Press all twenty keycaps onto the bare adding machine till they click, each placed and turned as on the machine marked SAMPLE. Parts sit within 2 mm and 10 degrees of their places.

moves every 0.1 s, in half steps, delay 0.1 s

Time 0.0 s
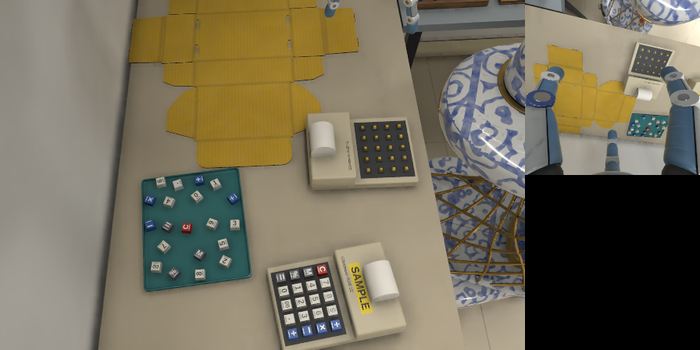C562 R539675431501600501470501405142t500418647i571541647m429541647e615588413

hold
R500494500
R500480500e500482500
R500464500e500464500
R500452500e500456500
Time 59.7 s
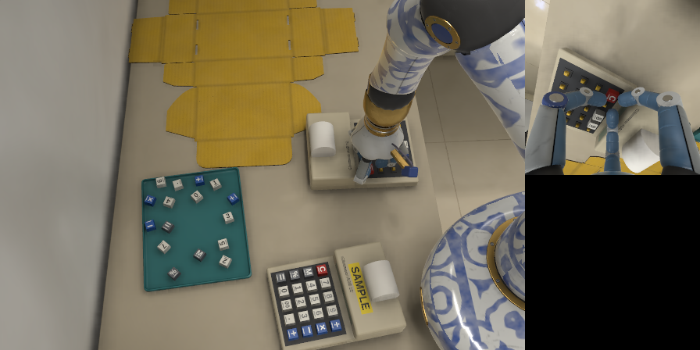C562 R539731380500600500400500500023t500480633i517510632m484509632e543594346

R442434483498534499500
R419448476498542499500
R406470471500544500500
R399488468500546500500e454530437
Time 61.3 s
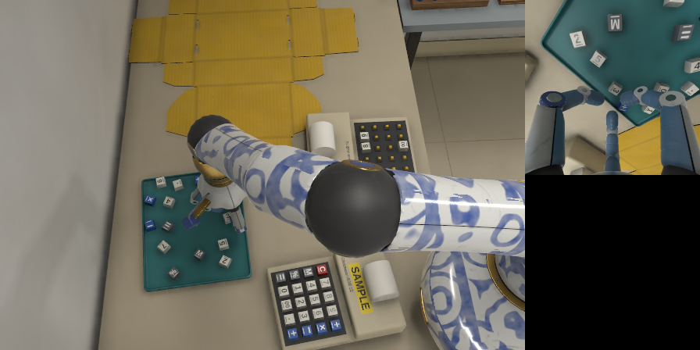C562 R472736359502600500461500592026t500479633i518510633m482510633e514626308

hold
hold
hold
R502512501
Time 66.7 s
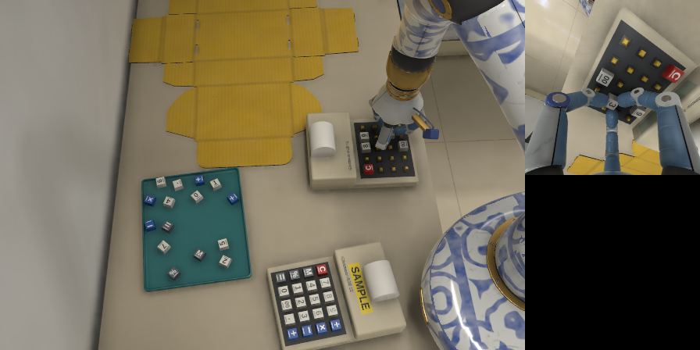C562 R552735399501600500400501497017t500484632i514508632m485508633e547600361

R500514500
hold
R500504500
R500504500500498500500
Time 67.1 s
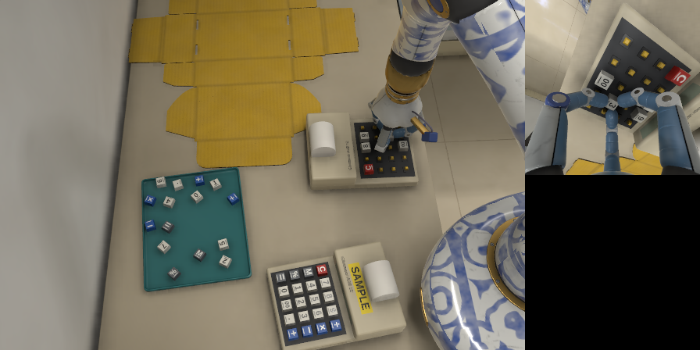C562 R552737399501600500400501497017t500485632i514508632m485508632e547601362

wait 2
R500502500t500501500i497499499m503498499
Rt500499500i499500500m501500500
R502500501i501500500m499501500
R502496501t500498500i502501500m498501500
R500488500t500497500i503501500m497501500
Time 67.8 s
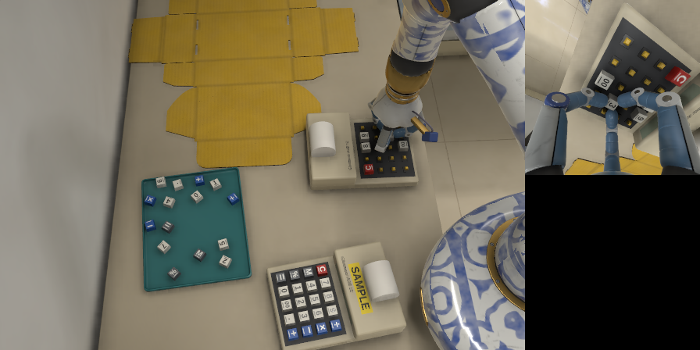C562 R552737399501600500400501496018t500484632i514509632m485508632e547601363

R498478499t500497500m498501500
R491456496e494474461
R478436491t500498500m500501500e491466441
R451428478500502500500e486464426
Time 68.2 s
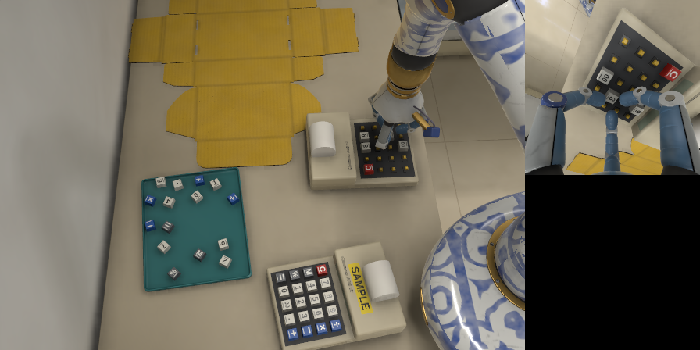C562 R551732399501600500400501496023t500481632i517510632m482509632e547598358

R426434469e482470420
R405450462e476484424
R394466458i501501501e471498432
R390480456e467508442
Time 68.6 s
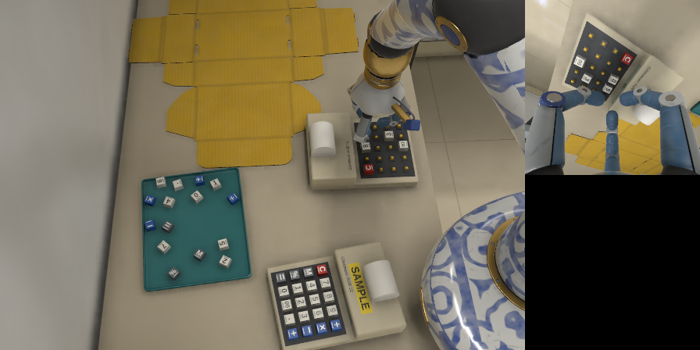C562 R537718393501600500400501497024t500479632i517510632m482510632e543592342

R391490455e463516451
R391498455499502502500e463522457
R390504456e462528461
R388508456e460534465
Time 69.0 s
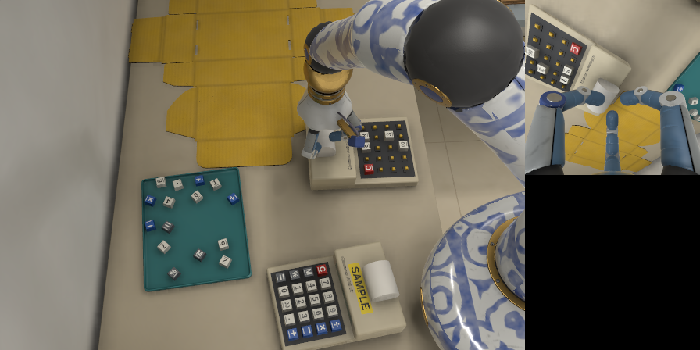C562 R513715384501600500400501498025t500479632i518510633m482510632e536595330

R391510455e461538469
R393514455e460544471
R394520458499502502500
R392524457
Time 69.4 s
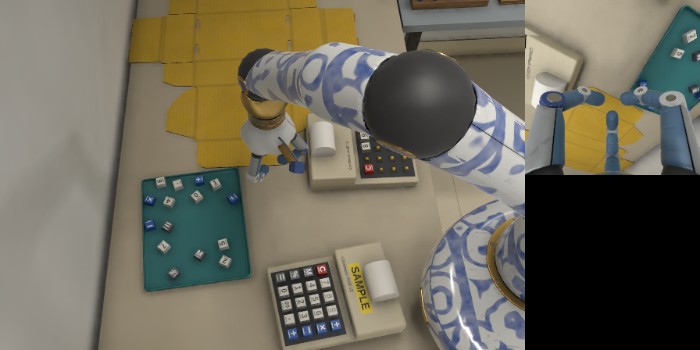C562 R489717374501600501400501498025t500479632i518510633m482510632e527604322

R394526458
R394530458
R394534458
R398540459
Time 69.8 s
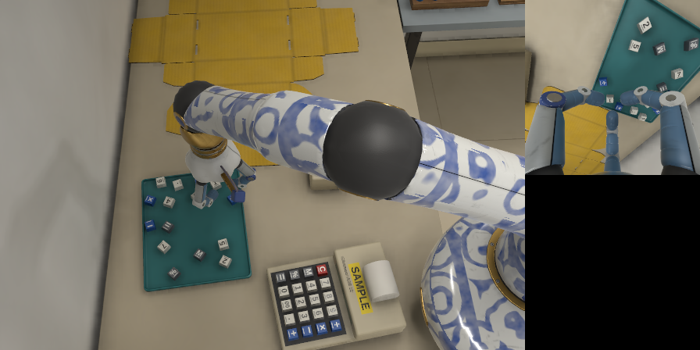C562 R466723365502600500400502499025t500479632i518510633m482510632e517617319

R406544465501502503500e467590502
R427544473e474584505
R447542481
R470532490
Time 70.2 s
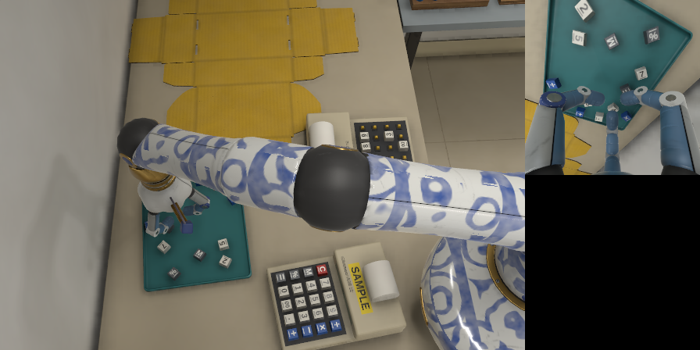C562 R446732356502600501400502500025t500479632i518510633m482510632e510636319

R486522499
R496512500
hold
R499500502
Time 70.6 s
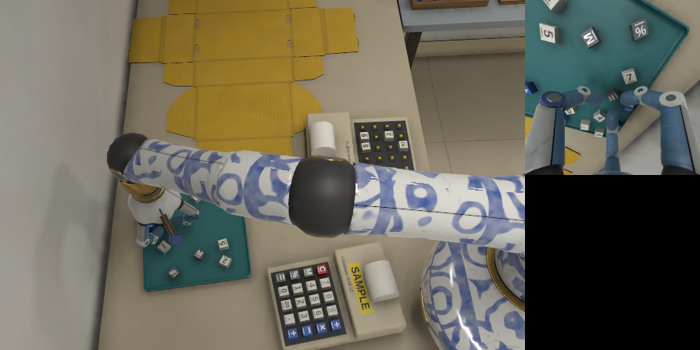C562 R442738355501600501400501500025t500479632i518510633m482510632e509643321

hold
hold
R501506503
R501512503
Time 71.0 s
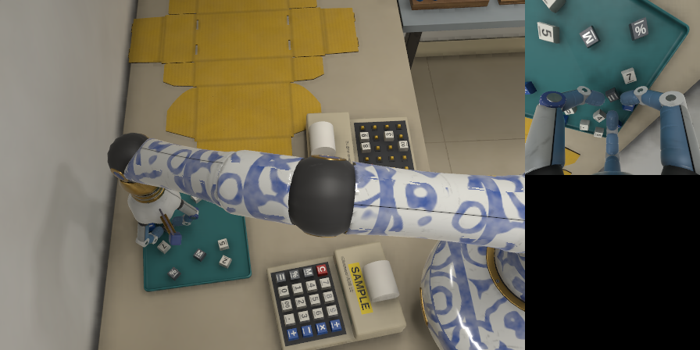C562 R442738355501600501400501500025t500479632i518510633m482510632e509643321

R501516503
R501518503
R499516502
R500512500
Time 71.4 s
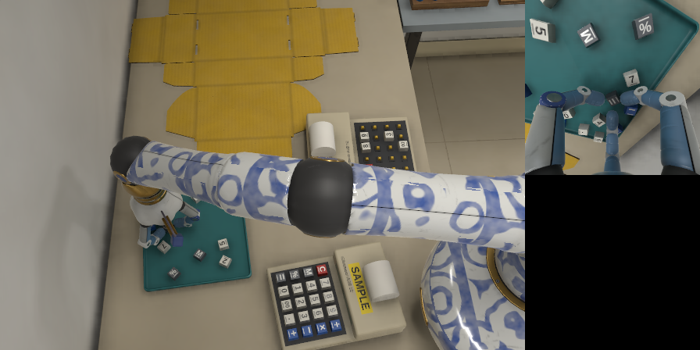C562 R442741355501600501400501500025t500479632i518510633m482510632e509646322

hold
hold
hold
Rt500505501i495497500m504498501
hold
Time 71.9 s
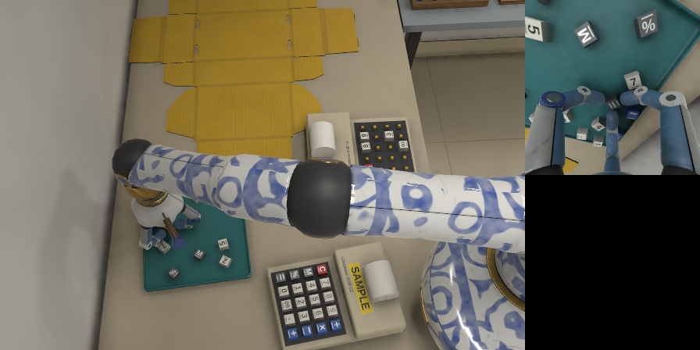C562 R442743355501600501400501500025t500479632i518510633m482510632e509647322

Rt500505500m504498500
Rt500504500i495497500m505497500
Rt500501499i498499498m502499498
Rt500503497i495497496m505497496
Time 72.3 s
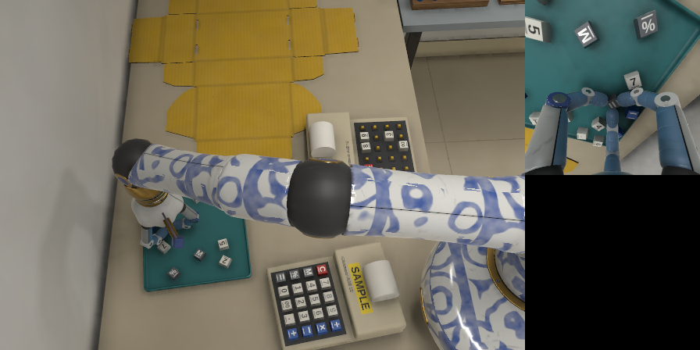C562 R442742355501600501400501500016t500484634i514508634m486508634e509646322

hold
hold
hold
hold
R500494500
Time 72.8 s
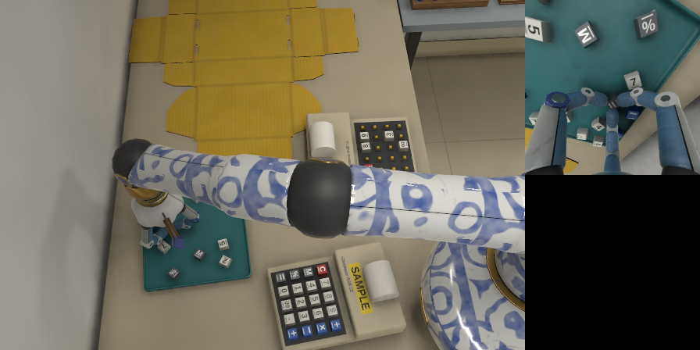C562 R442743355501600501400501500017t500483633i514508633m486508633e509647322

R500482500
R506464500500506500500
R518448503500518500500
R534444507500534500500
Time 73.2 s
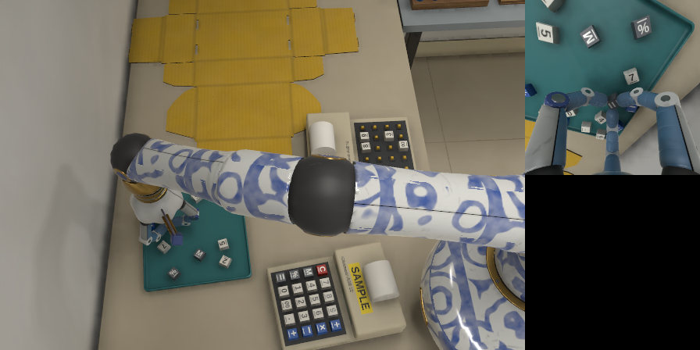C562 R443737355500600501400500504017t500483633i514508633m486508633e509643321

R548450510500552500500
R555458513500564500500i494497496e517442468
R561466514498568499500m505497496e517452468
R564472512499568497500
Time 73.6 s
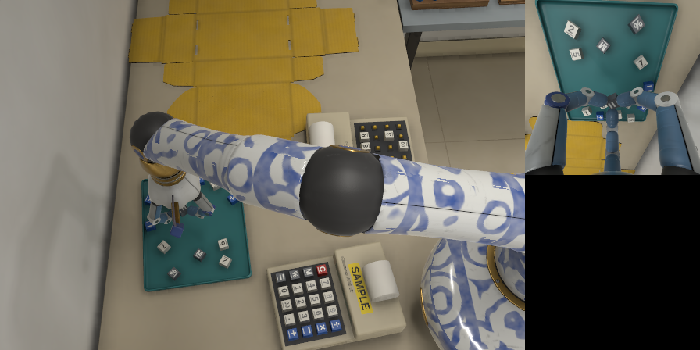C562 R453727358500600501410499543017t500483633i514508633m486508633e512629315

R565476515501568498500
R565480515501568498500
R568482514499568497500
R568484514498568499500
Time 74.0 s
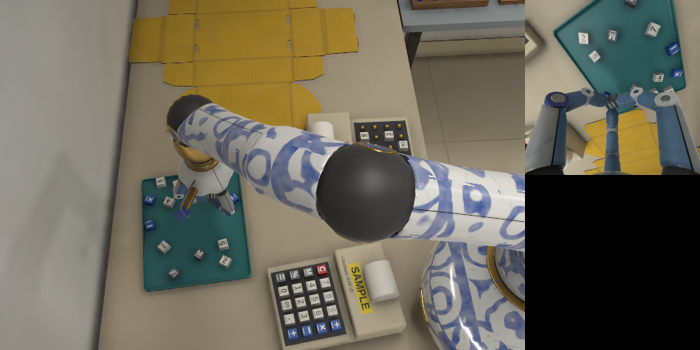C562 R467722361500600501442499582017t500483633i514508633m486508632e517620310

R567486516500568500500e514476480
R567488516501566498500e512482481
R568490514499566497500e512484485
R569492517499566497500e511486487
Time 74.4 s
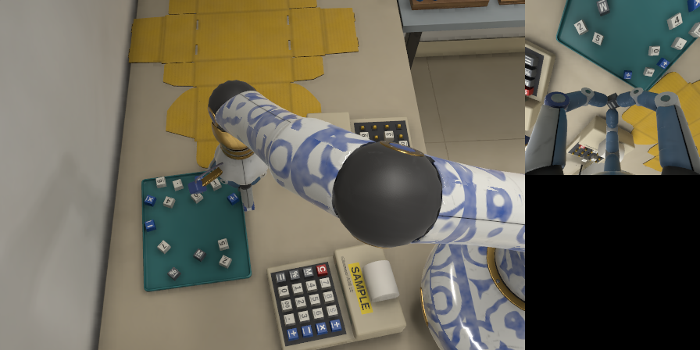C562 R482719364500600501490499599017t500483633i514508633m486508632e520613306

R569494517499566497500e509488488
R568494514500566500500e508488490
R568494514500568500500
R569496517499568497500
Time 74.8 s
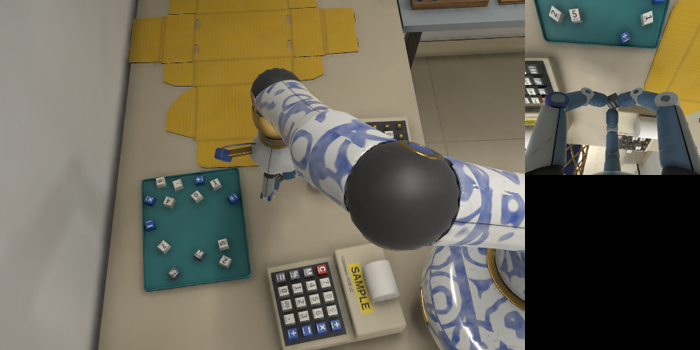C562 R497718367499600500540500592017t500483633i514508633m486508632e523610304

R569498517499566497500
R569500515501566498500
R569500515501566498500e500502500
R569500517498566499500e496506505
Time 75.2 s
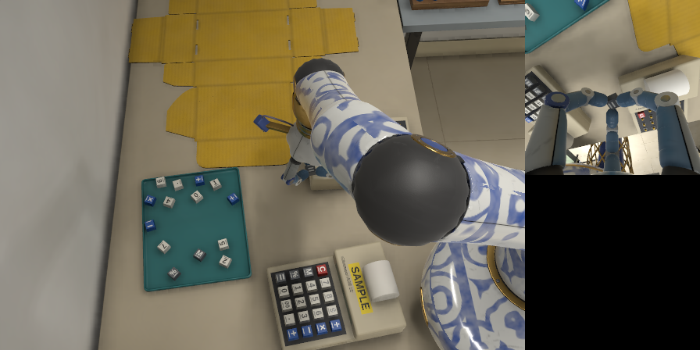C562 R512717371500600501580500561017t500483633i514508633m486508632e524608304

R567502516498566499500
R569506517501566498500
R569508515501566498500
R569508515501568498500e490512520
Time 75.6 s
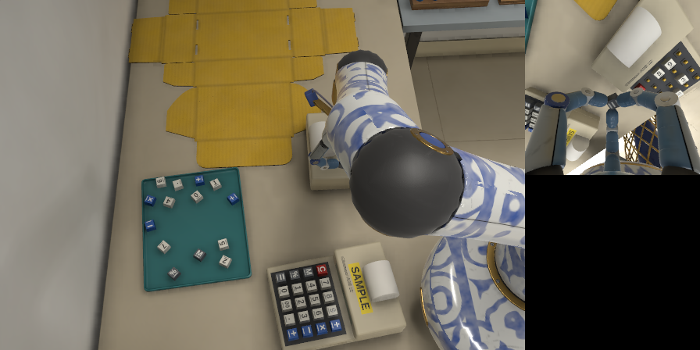C562 R527718374500600500599500515017t500483633i514508633m486508632e524608306

R569510517500568500500e486516525
R567512516500566500500
R567516516499566497500
R563522514499566497500
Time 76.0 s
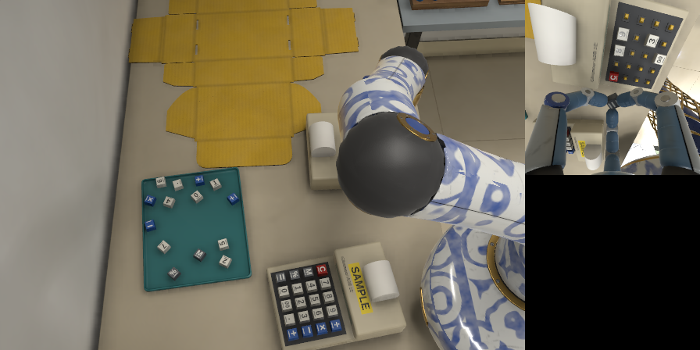C562 R542721377500600500593500464017t500483633i514507633m486508632e521611312

R561526514500566500500
R558534512500562500500e484532552
R549542511500554500500e482542551
R534540507501540498500e487536542
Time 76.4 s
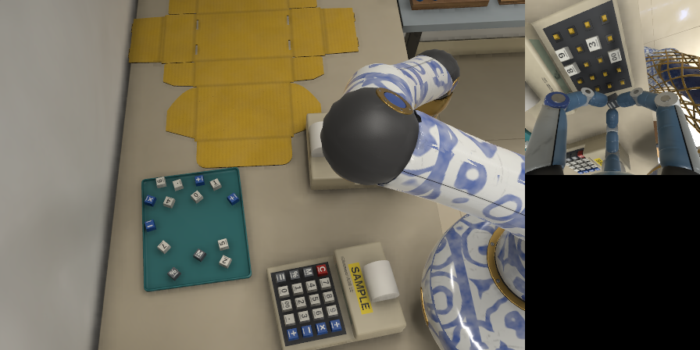C562 R555727380500600500566500425017t500483633i514507632m485508632e518616323

R518530503501524498500e492524525
R506518500500510500500
Ri496498498m504496498
R498500499500500500500t500503498m503497498
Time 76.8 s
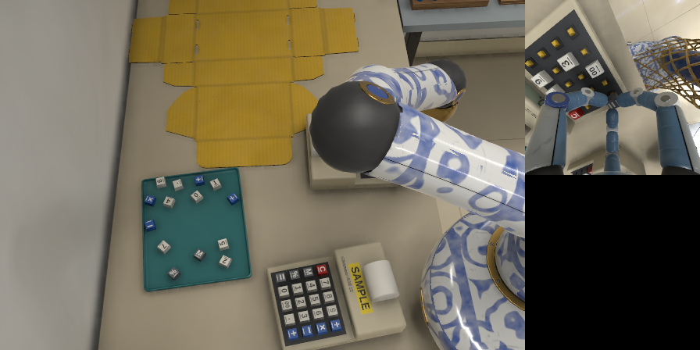C562 R559733381500600500553500415017t500483633i514507632m485508632e516622330

hold
hold
R500508500
R500516500
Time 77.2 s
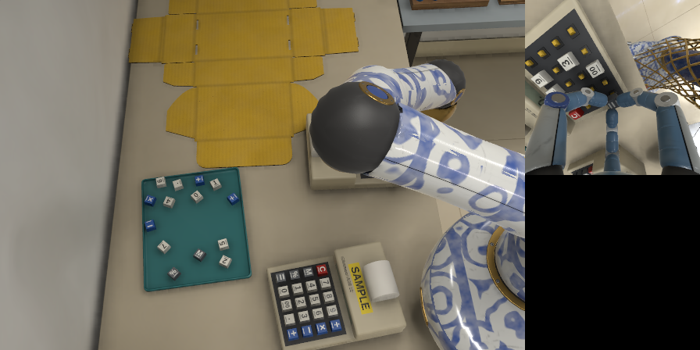C562 R558733381500600500553500415017t500483633i514508633m485508633e516622330

R500518500
R500518500
R500512500
hold
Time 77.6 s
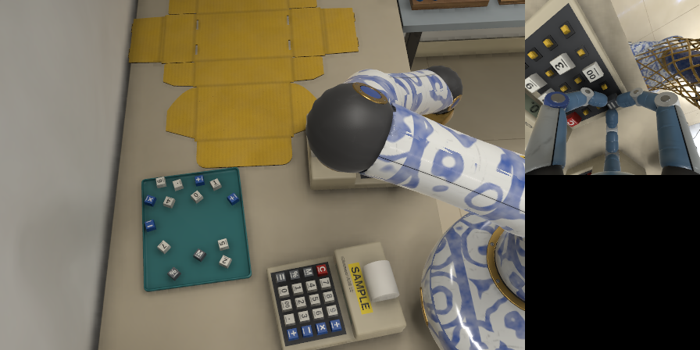C562 R558737381500600500553499415017t500483632i514507632m485507632e515624332

Rm504497498
Rt500504498i495498497m505497497
Rt500503498i496498498m504497498
R500502500t500501499i499499499m501499499
R500500500t500499500i501500500m499500500
R500498500t500499500i501501500m499501500
R500496500t500498500i502501500m498501500
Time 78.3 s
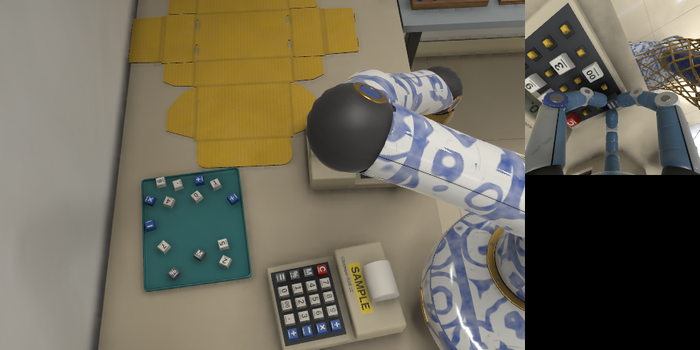C562 R558737381500600500553499415017t500483632i514507632m485507632e515625332

R500488500t500497500i502502500m497502500
R498476499t500498500i503502500
R487458495500490500500
R470444488500478500500e512460442
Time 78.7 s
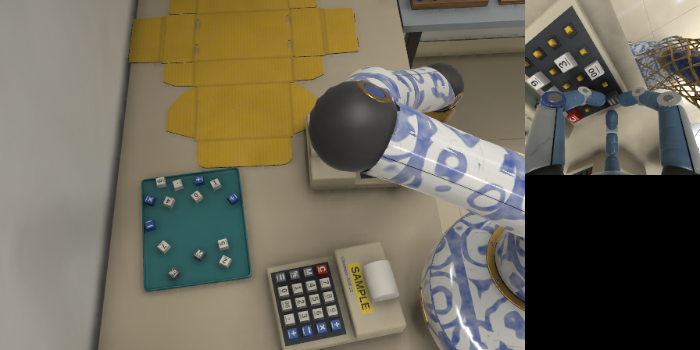C562 R558734381500600500553500415023t500480632i516509632m482509632e516622331

R441444476500462500500e514460417
R413454465498448499500e517464403
R397468457498442499500m500501500e519474404
R391480455500440500500e518486417
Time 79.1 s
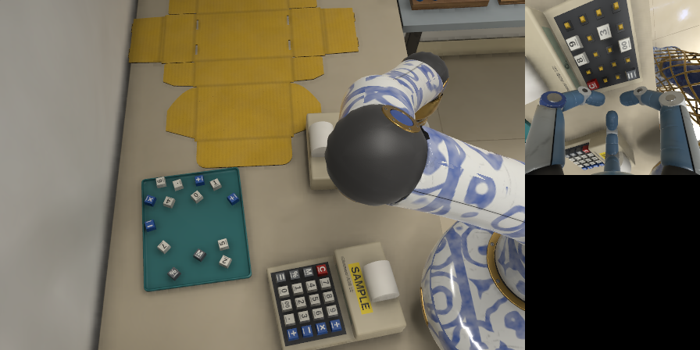C562 R546723376501600500574500432025t500480632i518510632m482510632e520613314

R390492456500442500500e514494432
R388498456499442502500e511502446
R390504456499440502500
R393508455499442502500
